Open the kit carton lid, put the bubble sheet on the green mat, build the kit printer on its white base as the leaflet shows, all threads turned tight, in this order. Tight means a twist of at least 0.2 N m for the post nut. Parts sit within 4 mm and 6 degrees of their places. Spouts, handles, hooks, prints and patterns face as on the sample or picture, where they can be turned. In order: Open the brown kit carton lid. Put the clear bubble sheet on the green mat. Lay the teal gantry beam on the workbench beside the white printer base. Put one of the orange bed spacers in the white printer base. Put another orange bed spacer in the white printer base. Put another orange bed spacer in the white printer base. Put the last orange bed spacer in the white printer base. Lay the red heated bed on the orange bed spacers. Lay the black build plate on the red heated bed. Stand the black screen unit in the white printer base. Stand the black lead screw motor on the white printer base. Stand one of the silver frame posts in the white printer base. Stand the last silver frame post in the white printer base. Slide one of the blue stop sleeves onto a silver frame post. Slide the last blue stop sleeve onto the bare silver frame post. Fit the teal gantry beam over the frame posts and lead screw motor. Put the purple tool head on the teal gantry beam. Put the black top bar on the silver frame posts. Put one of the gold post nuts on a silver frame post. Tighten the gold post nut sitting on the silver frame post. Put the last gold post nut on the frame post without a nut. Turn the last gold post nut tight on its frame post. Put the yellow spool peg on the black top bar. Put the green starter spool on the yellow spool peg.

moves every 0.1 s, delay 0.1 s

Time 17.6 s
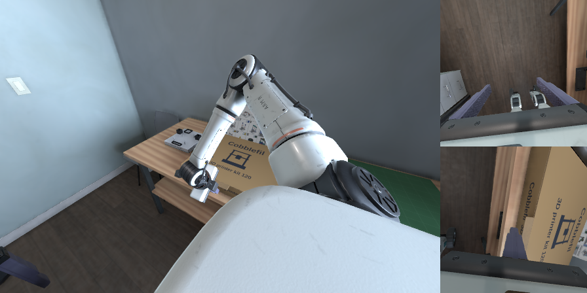C535 R491641358524586544541450576000e513522348 L394606257500600500550500587128e392550182 E440534

R503494504
R500482500
R500476499
R500473500
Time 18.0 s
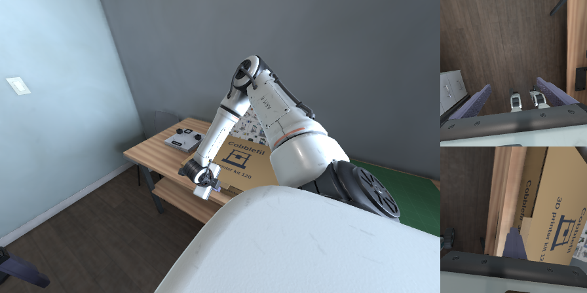C535 R492640361524586544541450576000e517521349 L394606257500600500550500587128e392550182 E440534

R501467502
R501462503
R504456506501502501500
R507452509501505502500
